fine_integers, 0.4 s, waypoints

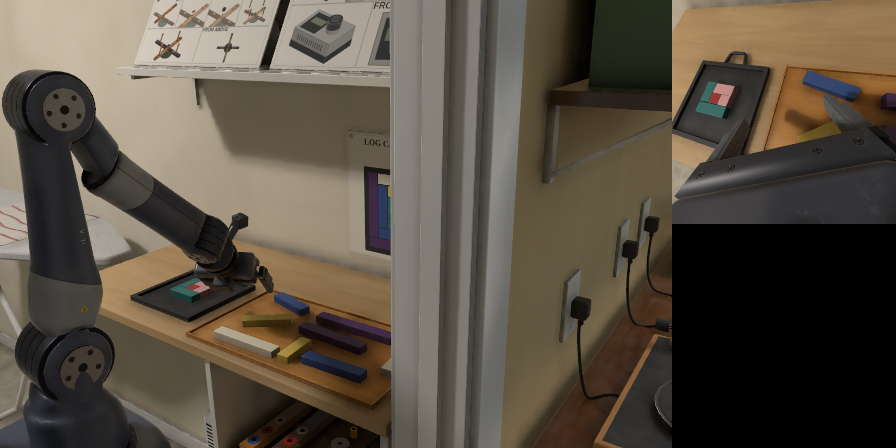R 462 35 76, 64 32 -70, 45 -89 0, 109. Base. Camera -360 -835 591, 76 57 -31, 60 -80 -3
46243,3528,7621,-26760,-6358,-11172,10887,0,0,0

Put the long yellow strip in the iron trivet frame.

46547,-2732,5672,-26169,-8365,-10042,10887,1,-8,-1
